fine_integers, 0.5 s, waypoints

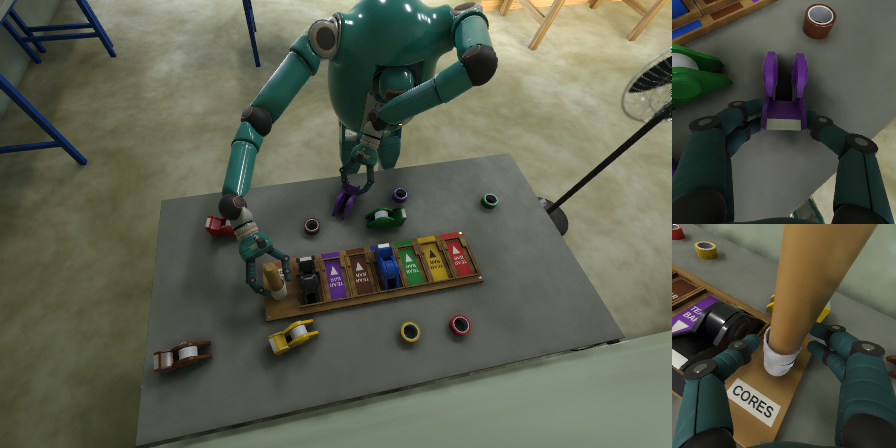R 701 -476 80, 80 34 -49, 49 -84 22, 53, tips 0 -36 145, 12 34 147, -12 34 147. L 395 -194 41, 53 -42 -74, -62 -78 0, 38, tips 0 28 145, 12 -28 146, -12 -28 146. Base. Camera 997 -390 879, -49 12 -87, 19 98 3
70138,-47594,8029,-25079,-8568,-15484,5316,0,-3582,14522,1151,3450,14682,-1152,3438,14685,39496,-19405,4115,25724,-8966,10026,3835,0,2776,14470,1152,-2779,14601,-1151,-2761,14623,0,0,0

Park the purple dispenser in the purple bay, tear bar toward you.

62656,-47693,13331,-26069,-7172,-12086,6711,0,-4284,14522,1151,4183,14682,-1152,4221,14685,39516,-19402,4056,25732,-8965,10019,2375,0,326,13592,1151,-803,14015,-1151,-780,14036,32,-39,-4
